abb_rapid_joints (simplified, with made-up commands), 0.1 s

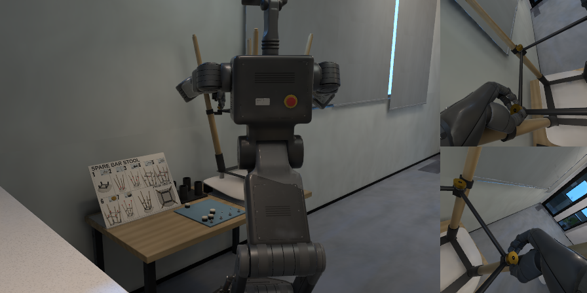R joints 70 18 -46 69 21 -96 55, 655 -199 1047, 0 -3 -100, 88 -48 1, 20, tips 5 31 123, 24 63 125, 6 69 125, -10 41 57, -21 40 53. L joints 78 18 -53 54 55 -72 4, 686 147 1045, -1 4 -100, -92 39 2, 14, tips 30 -36 122, 24 -66 125, 4 -63 124, -10 -42 57, -22 -41 52. Torso joints 344. Base. Camera -1428 278 1266, 98 -6 -21, -6 -100 0
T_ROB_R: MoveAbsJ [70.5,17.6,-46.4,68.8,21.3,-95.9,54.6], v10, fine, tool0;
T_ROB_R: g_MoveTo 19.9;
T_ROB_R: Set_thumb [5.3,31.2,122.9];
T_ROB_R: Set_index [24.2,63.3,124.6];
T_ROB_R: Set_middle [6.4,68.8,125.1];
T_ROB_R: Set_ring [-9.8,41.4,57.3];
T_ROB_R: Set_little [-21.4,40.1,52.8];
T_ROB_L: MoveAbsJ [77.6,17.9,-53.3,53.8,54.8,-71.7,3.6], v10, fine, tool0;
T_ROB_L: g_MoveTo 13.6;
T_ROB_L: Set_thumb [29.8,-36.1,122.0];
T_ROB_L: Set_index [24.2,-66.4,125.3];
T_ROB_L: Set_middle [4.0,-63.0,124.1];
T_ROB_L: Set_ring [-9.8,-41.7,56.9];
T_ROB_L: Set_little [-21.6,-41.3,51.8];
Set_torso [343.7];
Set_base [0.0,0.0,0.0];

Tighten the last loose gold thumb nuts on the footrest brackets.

T_ROB_R: MoveAbsJ [72.2,13.3,-47.2,63.4,15.2,-102.3,65.8], v300, fine, tool0;
T_ROB_R: g_MoveTo 5.4;
T_ROB_R: Set_thumb [7.3,34.2,122.9];
T_ROB_R: Set_index [24.2,61.3,124.6];
T_ROB_R: Set_middle [6.4,65.8,125.0];
T_ROB_R: Set_ring [-9.8,41.4,58.3];
T_ROB_R: Set_little [-21.4,40.1,53.8];
T_ROB_L: MoveAbsJ [78.9,17.0,-51.4,47.5,64.8,-71.2,-16.4], v300, fine, tool0;
T_ROB_L: g_MoveTo 0.0;
T_ROB_L: Set_thumb [25.8,-38.1,122.0];
T_ROB_L: Set_index [23.2,-64.4,125.3];
T_ROB_L: Set_middle [4.0,-62.0,124.1];
T_ROB_L: Set_ring [-8.8,-41.7,56.9];
T_ROB_L: Set_little [-21.6,-40.3,51.8];
Set_base [0.0,-0.1,0.0];
